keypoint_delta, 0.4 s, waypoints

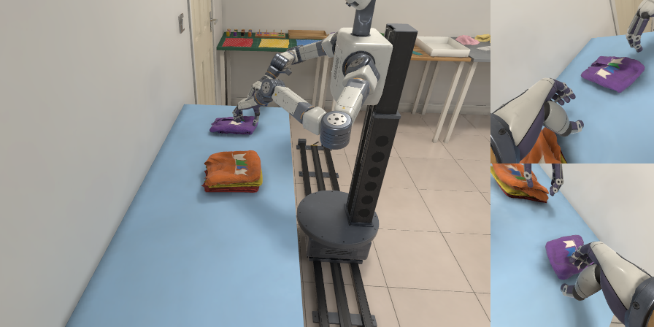R 79 709 1614, -5 99 -13, -86 -11 -50, 49, tips 15 14 124, 21 79 125, 4 79 125, -13 80 121, -28 82 110. L 14 668 1353, -6 99 13, 85 12 -51, 50, tips 14 -15 124, 21 -79 125, 4 -80 126, -13 -80 122, -27 -81 109. Base. Camera 816, 0 55 84, 100 -1 0

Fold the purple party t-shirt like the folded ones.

R486543497490503477464494527t500500500i500500500m500500500r500500500l500500500 L511574629499502497500498513t500499500i500500500m500501500r500500500l500500500
